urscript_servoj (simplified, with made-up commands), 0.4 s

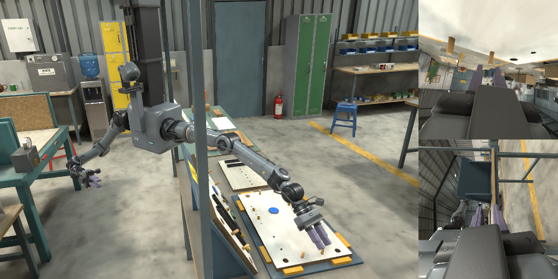R joints 7 44 -18 112 -56 34 110, 380 -84 44, 0 100 0, 20 0 -98, 24. L joints -29 99 -52 32 7 18 -15, 191 1072 74, 28 72 -64, -93 37 1, 26. Torso joints 287. Base. Camera 1062 1237 821, -73 -57 -37, -60 80 -4
right: servoj([0.1158, 0.7609, -0.3204, 1.9512, -0.9786, 0.5865, 1.9181])
right: rq_move(191)
left: servoj([-0.5094, 1.7329, -0.9052, 0.5598, 0.1164, 0.3078, -0.2614])
left: rq_move(183)
set_torso([0.287])
set_base([0.000, 0.000, 0.0000])

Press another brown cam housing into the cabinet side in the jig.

left: servoj([-0.4909, 1.7427, -0.9409, 0.5653, 0.1273, 0.3119, -0.2432])
set_base([0.000, 0.000, 0.0003])
